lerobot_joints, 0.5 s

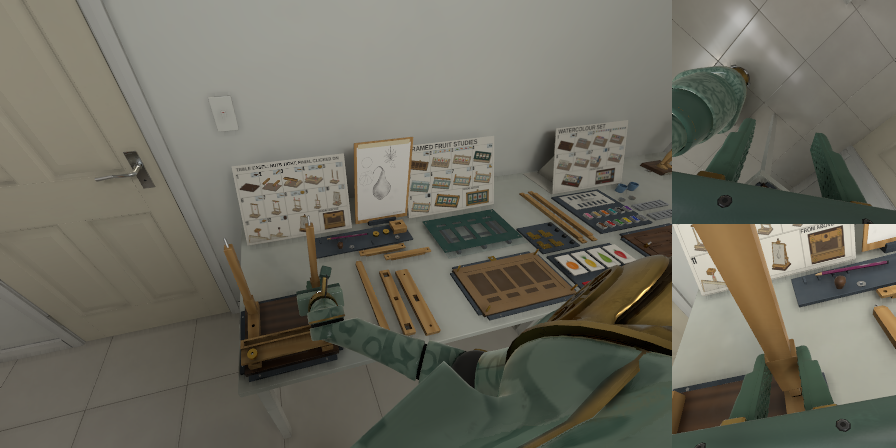R joints 7 17 -30 85 -23 -60 -90, 505 -261 122, 79 -32 -52, -36 -93 1, 25. L joints 51 80 -49 118 122 -115 -6, 354 401 368, -1 0 -100, 98 18 -1, 54. Torso joints 469. Base. Head -35 42. Camera 98 -48 764, 61 -43 -67, -57 -82 0
{"right_j1.pos": 7.4, "right_j2.pos": 16.8, "right_j3.pos": -30.4, "right_j4.pos": 85.2, "right_j5.pos": -23.2, "right_j6.pos": -59.8, "right_j7.pos": -90.0, "right_grip.pos": 23, "left_j1.pos": 50.8, "left_j2.pos": 79.9, "left_j3.pos": -48.8, "left_j4.pos": 118.0, "left_j5.pos": 122.4, "left_j6.pos": -114.6, "left_j7.pos": -6.2, "left_grip.pos": 49, "t1.pos": 469.3, "forward.pos": 0.0, "left.pos": 0.0, "turn_left.pos": 0.0, "pan.pos": -34.9, "tilt.pos": 42.0}

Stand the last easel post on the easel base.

{"right_j1.pos": 7.9, "right_j2.pos": 16.4, "right_j3.pos": -31.0, "right_j4.pos": 82.2, "right_j5.pos": -25.4, "right_j6.pos": -58.0, "right_j7.pos": -88.1, "right_grip.pos": 0, "left_j1.pos": 50.8, "left_j2.pos": 79.9, "left_j3.pos": -48.8, "left_j4.pos": 118.0, "left_j5.pos": 122.4, "left_j6.pos": -114.6, "left_j7.pos": -6.2, "left_grip.pos": 49, "t1.pos": 469.3, "forward.pos": 0.0, "left.pos": 0.2, "turn_left.pos": 0.0, "pan.pos": -34.9, "tilt.pos": 42.0}
